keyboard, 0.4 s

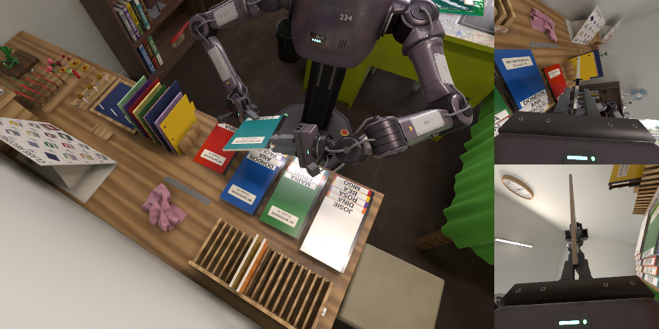R -28 783 544, 44 -53 -73, 18 84 -51, 7. L 31 676 386, -84 41 35, -19 -84 51, 24. Base. Camera 950, -7 90 43, 100 8 0

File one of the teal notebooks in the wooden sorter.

R> x7 L> a20 f10 w8 i1 j1 x24
